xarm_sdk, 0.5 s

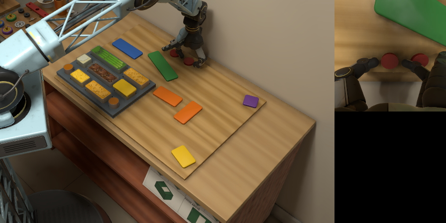R 779 425 24, -2 3 -100, -51 86 3, 57, tips 0 -41 163, 30 123 159, 0 39 166, -30 126 156. Base. Camera 280 -861 1243, 20 63 -75, 96 -28 2
arm.set_servo_cartesian([779.1, 425.1, 23.6, 178.2, 0.0, -149.4])
arm.set_gripper_position(320)
arm.move_thumb(0.0, -41.3, 163.0)
arm.move_index(30.3, 122.8, 158.7)
arm.move_middle(0.0, 39.3, 165.9)
arm.move_ring(-30.3, 125.6, 156.2)
base.move(0.0, 0.0, 0.0)

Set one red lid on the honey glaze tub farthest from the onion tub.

arm.set_servo_cartesian([779.5, 424.3, 14.0, 178.1, 0.0, -149.4])
arm.set_gripper_position(169)
arm.move_thumb(0.0, -28.6, 157.8)
arm.move_index(30.3, 125.2, 157.0)
arm.move_middle(0.0, 26.0, 160.0)
arm.move_ring(-30.3, 124.3, 156.4)
base.move(0.1, 0.0, 0.0)
